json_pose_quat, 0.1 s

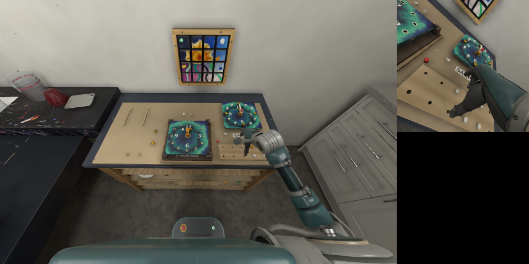R 480 -239 858, 1 0 -100, 100 -1 1, 69, tips 15 -9 124, 16 104 124, 6 44 79, -10 40 66, -21 39 59. Base. Head 0 54. Camera 125 -4 1454, 59 0 -81, 0 -100 0
{"arm": {"position": [0.480, -0.239, 0.858], "rotation": [0.005, 0.709, 0.705, 0.003], "gripper": 0.069, "thumb": [0.015, -0.009, 0.124], "index": [0.016, 0.104, 0.124], "middle": [0.006, 0.044, 0.079], "ring": [-0.010, 0.040, 0.066], "little": [-0.021, 0.039, 0.059]}, "base": [0.000, 0.000, 0.000], "head": [-0.001, 0.941]}

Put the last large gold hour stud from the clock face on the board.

{"arm": {"gripper": 0.071, "thumb": [0.015, -0.012, 0.123], "index": [0.016, 0.105, 0.124], "middle": [0.006, 0.044, 0.075], "little": [-0.022, 0.039, 0.059]}}
